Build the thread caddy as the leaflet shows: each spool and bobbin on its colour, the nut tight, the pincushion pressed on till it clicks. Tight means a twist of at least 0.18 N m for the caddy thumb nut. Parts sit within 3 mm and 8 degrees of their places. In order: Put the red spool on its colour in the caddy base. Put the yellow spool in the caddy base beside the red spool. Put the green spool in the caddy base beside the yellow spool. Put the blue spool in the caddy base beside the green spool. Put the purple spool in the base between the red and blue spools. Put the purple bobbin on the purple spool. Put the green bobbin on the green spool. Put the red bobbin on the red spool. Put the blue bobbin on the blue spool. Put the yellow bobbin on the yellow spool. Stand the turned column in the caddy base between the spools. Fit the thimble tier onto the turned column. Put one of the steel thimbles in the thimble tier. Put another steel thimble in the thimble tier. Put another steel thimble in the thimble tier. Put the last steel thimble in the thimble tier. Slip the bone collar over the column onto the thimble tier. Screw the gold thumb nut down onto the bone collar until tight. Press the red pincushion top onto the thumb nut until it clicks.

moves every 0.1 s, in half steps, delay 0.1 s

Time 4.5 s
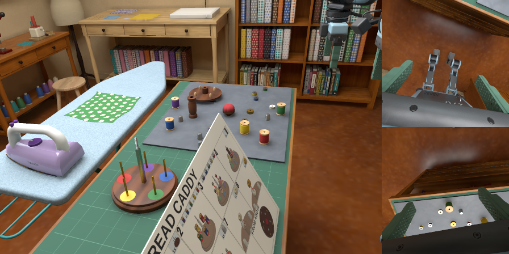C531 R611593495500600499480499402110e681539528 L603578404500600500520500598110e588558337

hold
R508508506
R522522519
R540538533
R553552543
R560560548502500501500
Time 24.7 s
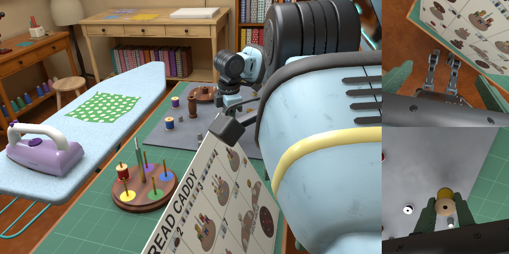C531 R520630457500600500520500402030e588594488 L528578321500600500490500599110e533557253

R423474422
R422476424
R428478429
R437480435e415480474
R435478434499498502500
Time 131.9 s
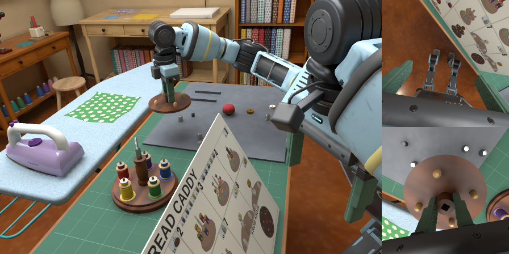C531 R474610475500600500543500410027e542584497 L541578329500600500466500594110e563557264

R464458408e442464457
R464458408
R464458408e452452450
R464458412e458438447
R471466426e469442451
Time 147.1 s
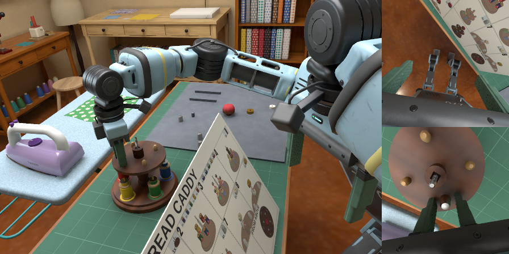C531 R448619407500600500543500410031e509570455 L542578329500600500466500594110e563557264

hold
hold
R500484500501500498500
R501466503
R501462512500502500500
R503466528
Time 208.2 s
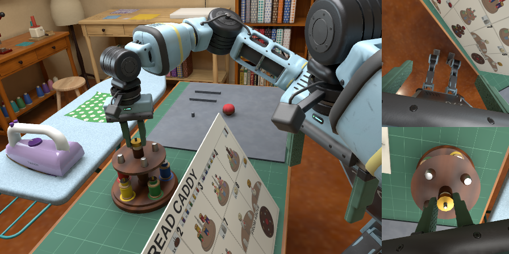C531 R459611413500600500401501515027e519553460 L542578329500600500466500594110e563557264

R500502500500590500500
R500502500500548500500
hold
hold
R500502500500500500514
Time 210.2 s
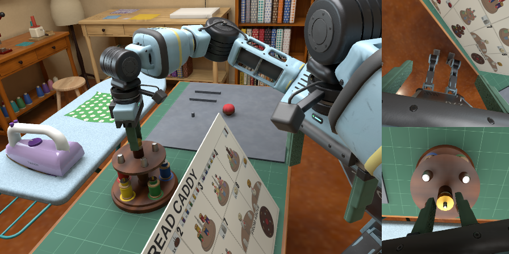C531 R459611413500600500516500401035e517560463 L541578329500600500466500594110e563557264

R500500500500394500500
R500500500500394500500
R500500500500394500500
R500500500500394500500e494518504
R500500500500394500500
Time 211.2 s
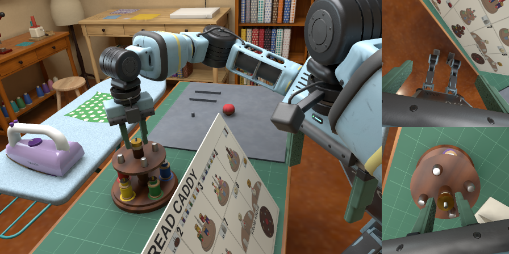C531 R459611413501600500582499557035e515565464 L542578329500600500466500594110e563557264

R500500500499394502500e497512503
R500500500499394502500
R500500500500396500500
R500500500500430500500
R500500500500472500500
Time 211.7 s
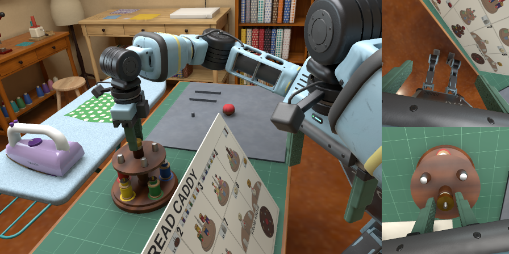C531 R459611413500600500507500600035e515567464 L542578329500600500466500594110e563557264

R500500500
R500500500500500500488
hold
hold
hold
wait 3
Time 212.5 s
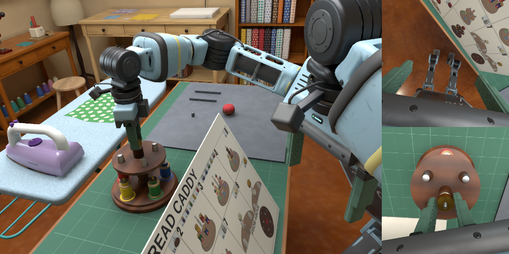C531 R459611413500600500504500600027e515567465 L542578329500600500466500594110e563557264

hold
R500500500500502500495
R500500500500536500500
R500500500500578500500e500498500
R500500500500600500500
R500500500500606500500
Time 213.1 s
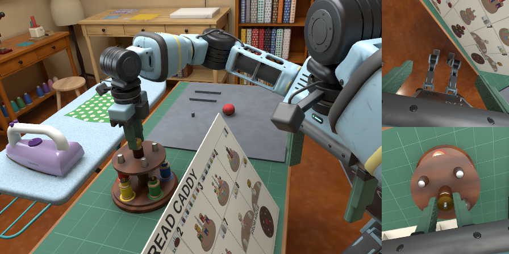C531 R459611413500600500550500586027e515566465 L542578329500600500466500594110e563557264

R500500500500608500500
R498500499500608500500e501496498
R498500499500606500500
R498500499500606500500
R498500499500606500500
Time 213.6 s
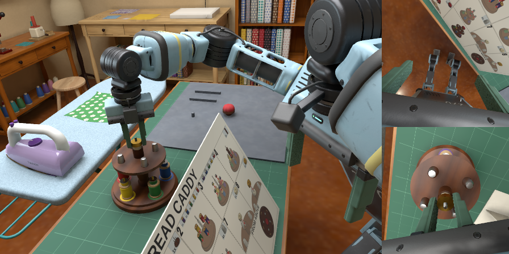C531 R459611413500600500600500503027e516564464 L542578329500600500466500594110e563557264

R498500499500606500500
R498500499500608500500e502492496
R498500499500608500500
R498500499500606500500
R498500499500606500500
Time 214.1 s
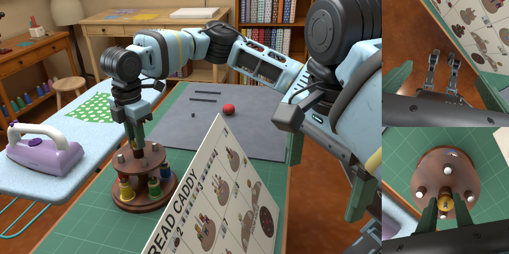C531 R459611413500600500556500417027e517561464 L542578329500600500466500594110e563557264

R498500499500606500500e502492496
R498500499500606500500
R498500499500608500500
R498500499500608500500
R498500499500606500500e503492497
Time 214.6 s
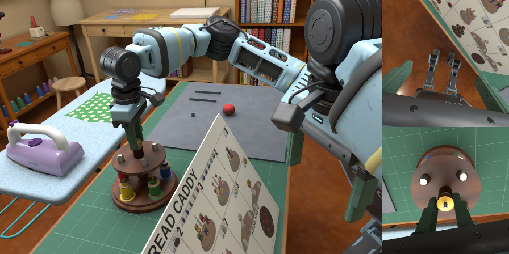C531 R459611413501600500460500408027e517558462 L542578329500600500466500594110e563557264

R498500499500606500500
R498500499500606500500
R498500499500606500500
R498500499502608501500
R498502499502608501500e504488495
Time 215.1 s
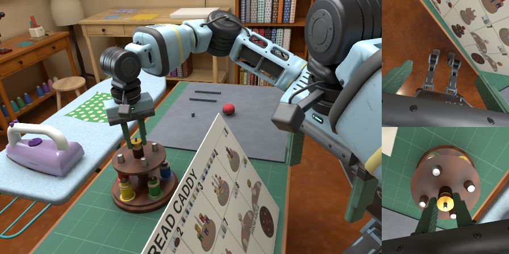C531 R459611413501600500401501485027e519554461 L542578329500600500466500594110e563557264

R498502499500606500500
R498502499500602500500
R500502500500570500500
R500500500500528500500
R500500500500506500500
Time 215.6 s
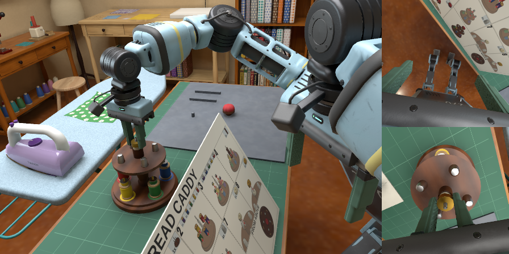C531 R459611413501600500415501553027e520551460 L542578329500600500466500594110e563557264

hold
R500500500500500500514
R500500500500500500508
hold
hold
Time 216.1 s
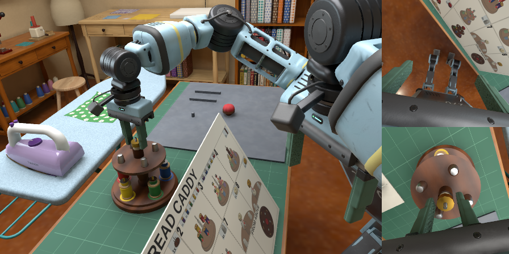C531 R459611413501600500416501554035e520551460 L542578329500600500466500594110e563557264

R500500500500496500500
R500500500500464500500
R500500500500422500500
R500502500500398500500
R500502500500394500500
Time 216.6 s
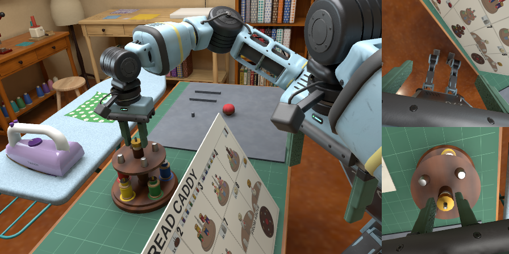C531 R459611413501600500400501507035e519553461 L542578329500600500466500594110e563557264

R500500500500394500500
R500500500500394500500e494520508
R500500500500394500500
R499500502500394500500
R498500499500394500500
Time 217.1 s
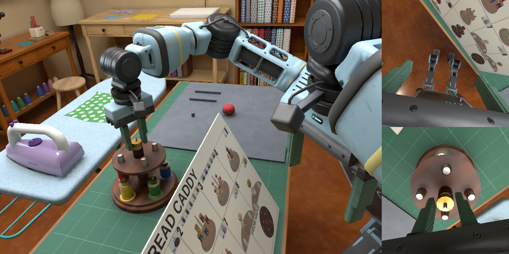C531 R459611413500600500440500420035e518557462 L541578329500600500466500594110e563557264

R500500500500392500500
R500500500500392500500
R500502500500394500500
R500500500500394500500e494516504
R500500500500394500500
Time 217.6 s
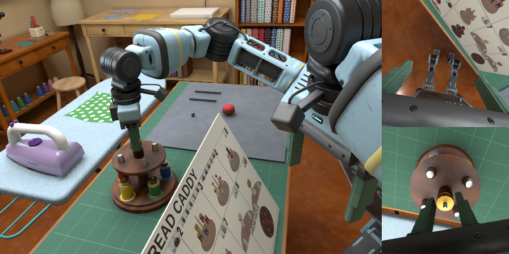C531 R459611413500600500536500407035e517560463 L542578329500600500466500594110e563557264

R500500500500394500500
R500500500500394500500
R500500500500394500500
R500500500502394501500e495514502
R500500500502392501500
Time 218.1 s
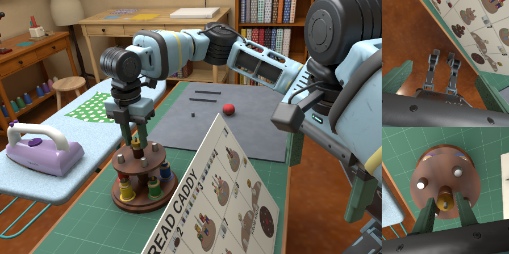C531 R459611413500600500598500480035e516563464 L542578329500600500466500594110e563557264

R500502500500392500500
R500500500500394500500
R500500500500394500500
R500500500500394500500
R500500500500394500500e496512500
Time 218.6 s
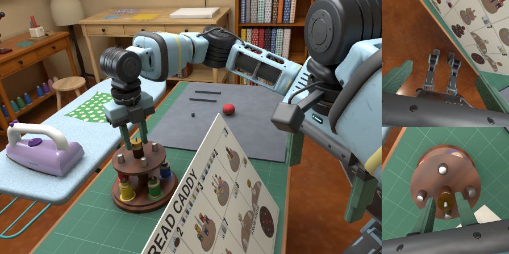C531 R459611413500600500569500572035e515565464 L542578329500600500466500594110e563557264

R500500500500394500500
R499500502500396500500
R500500500500430500500
R500500500500472500500
hold
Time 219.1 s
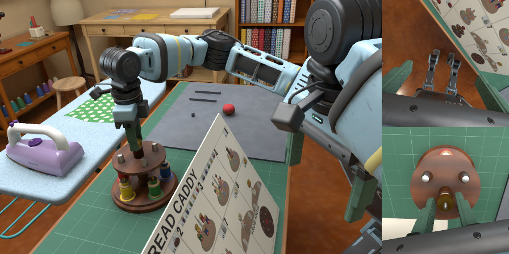C531 R459611413501600500504500600035e515567464 L542578329500600500466500594110e563557264

R500500500500500500482
hold
hold
hold
R500500500500502500500
R500500500500534500500
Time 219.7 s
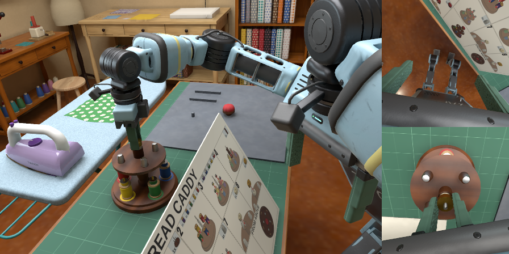C531 R459611413501600500505500600025e515567464 L542578329500600500466500594110e563557264

R500500500500574500500e500500500
R500500500500594500500
R500500500500598500500
R501500498500600500500
R501500498500600500500
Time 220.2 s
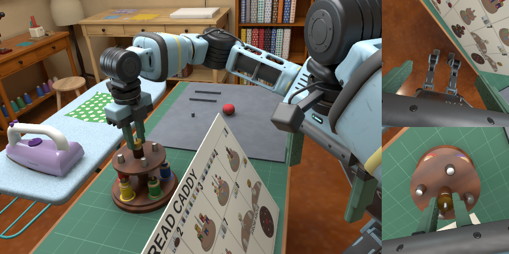C531 R459611413500600500577500564025e515565464 L542578329500600500466500594110e563558264

R501500498500600500500e499496497
R499500497500600500500
R499500497500600500500
R499500497500600500500
R499500497500598500500
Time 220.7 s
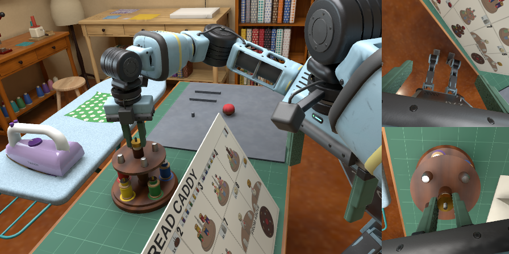C531 R459611413500600500597500475025e516563464 L542578329500600500466500594110e563557264

R499500497500598500500e499496497
R498500499500600500500
R498500499500600500500
R496500498500600500500
R496500498500600500500
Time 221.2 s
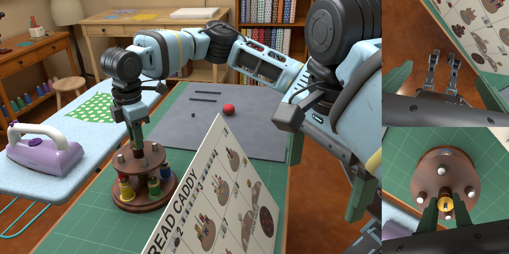C531 R459611413500600500538500407025e517561464 L542578329500600500466500594110e563557264

R496500498500600500500
R496500498500598500500e502494496
R498500499500584500500
R498500499500566500500
R498500499500556500500
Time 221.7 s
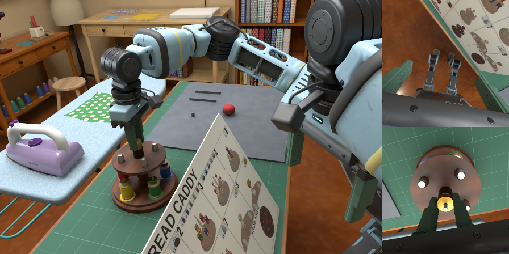C531 R459611413500600500458500409025e517558463 L542578329500600500466500594110e563557264

R497500501500554500500
R497500501500554500500
R497500501500554500500
R497500501500554500500
R497500501500554500500
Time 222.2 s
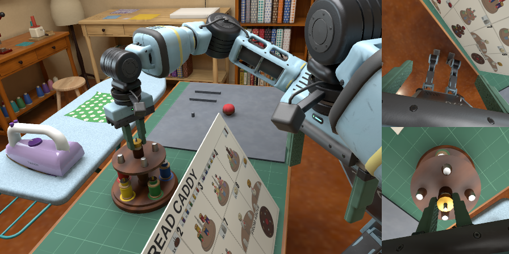C531 R459611413501600500419501441025e518556462 L542578329500600500466500594110e563557264

R497500501500556500500
R497500501500554500500
R497500501500542500500e500500500
R500500500500488500500
hold
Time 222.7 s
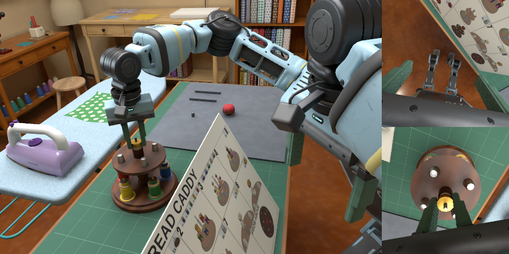C531 R459611413501600500405501468025e518555462 L542578329500600500466500594110e563557264

hold
hold
hold
R500500500500508500500
R500500500500520500500
R500500500500526500500
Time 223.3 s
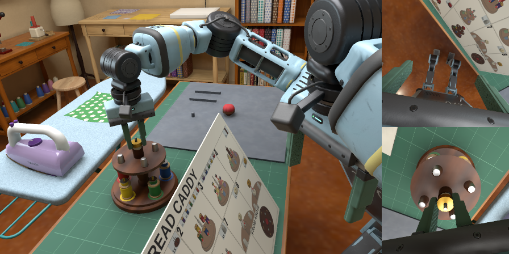C531 R459611413501600500406501467025e518555462 L542578329500600500466500594110e563557264

R500500500500526500500
R500500500500526500500
R500500500500526500500
R500500500500518500500
hold
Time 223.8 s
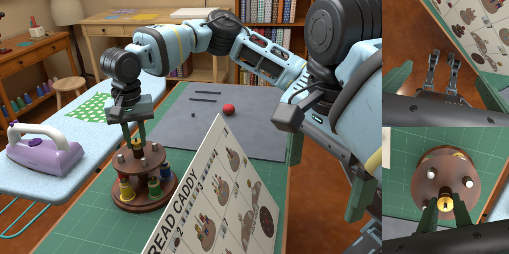C531 R459611413501600500401501489025e519554461 L542578329500600500466500594110e563557264

hold
R500500500500502500515
hold
hold
hold
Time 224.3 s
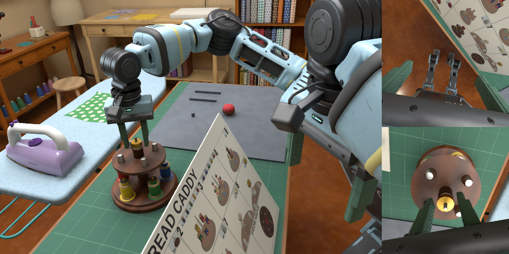C531 R459611413501600500400501491040e519554461 L542578329500600500466500594110e563557264

hold
hold
R501484503501500503500
R506468507
R520464529
R536472553500500500526
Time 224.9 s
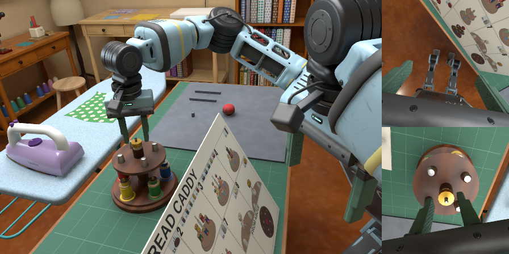C531 R461606415499600500400499491040e521552464 L541578329500600500466500594110e563557264

R550486575
R562500586
R565514590
R565526590
R565532590
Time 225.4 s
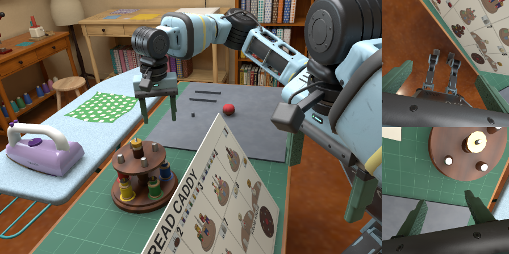C531 R477607438499600500400499491066e536561487 L542578329500600500466500594110e563557264

R566532588
R564532587
R560530583
R543522561
R524512535
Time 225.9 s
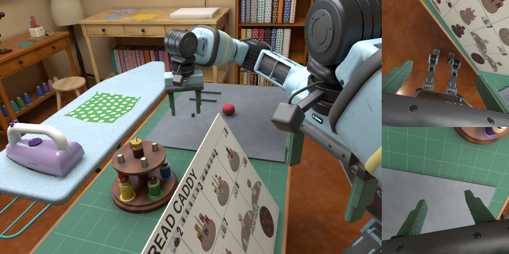C531 R492615459499600499400499490066e550590502 L542578329500600500466500594110e563557264

R513508519
R512506516e513512506 Le499500502
R515506520e517508510
R516506522e522508510
R514504524e520506509
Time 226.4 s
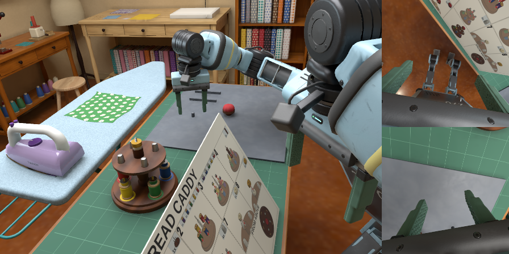C531 R496617465499600500400499491066e554595503 L542578329500600500466500594110e563557264

R513504521e518506508
R513508519e522506510
R525510533e535510511
R541516555e559518515
R553522574e578520517
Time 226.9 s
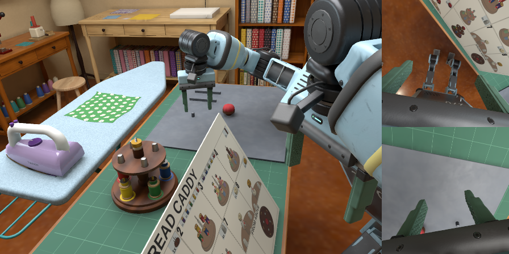C531 R502619474499600500400499490066e564598506 L541578329500600500466500594110e563557264

R559526585e592510514
R563526589e601502509
R563526589e601500503
R562530588e593504497
R562532588e584496493
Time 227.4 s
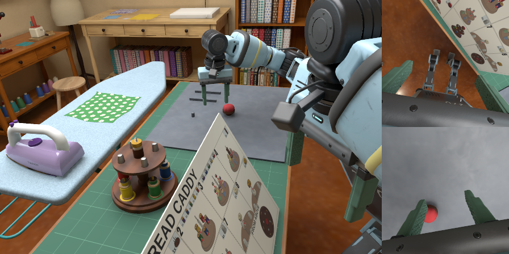C531 R518626498499600500400499490066e590599508 L542578329500600500466500594110e563557264

R554530576e569494491
R540528557
R524522535
R510510513
R501502503
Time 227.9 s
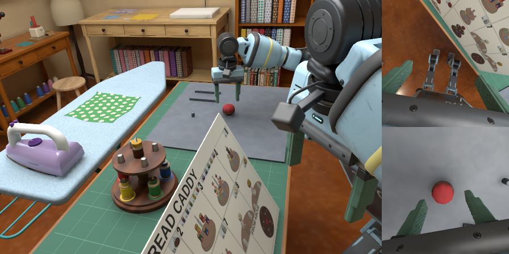C531 R528633511499600500400499490066e602600507 L542578329500600500466500594110e563557264

hold
hold
R502514501501500498500
R508536501
R508546501
R504544502
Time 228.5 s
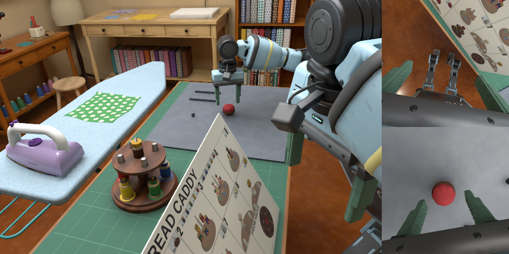C531 R529638512500600500400500491066e604601506 L541578329500600500466500594110e563557264

R500536500
R500528500
R500516500
R502506501
hold
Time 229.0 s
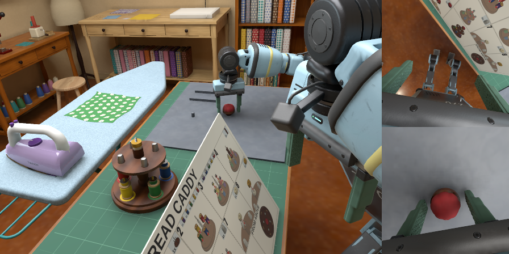C531 R529645512500600500400500490066e605602506 L542578329500600500466500594110e563557264

R500500500498500499474
hold
hold
hold
hold
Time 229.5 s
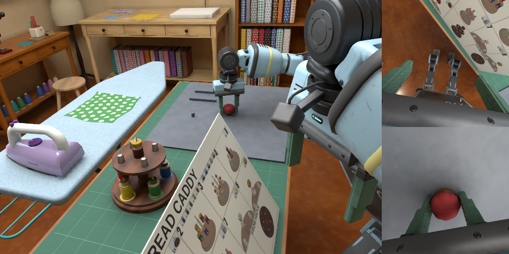C531 R529645512500600500400500491046e605602506 L542578329500600500466500594110e563557264

hold
R497486497502500501492
R491470490
R477460468
R461456446e453484512
R449456432e442480514
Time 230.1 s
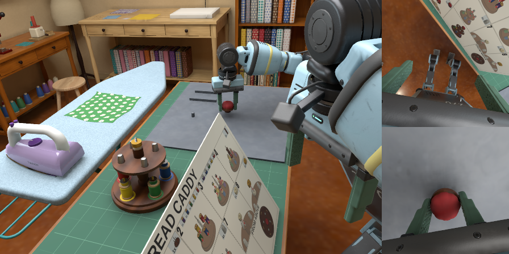C531 R526639507500600500400500491046e599600507 L542578329500600500466500594110e563557264

R443458425500498500500
R442460422
R443460420
R441462420498498499500
R441462421
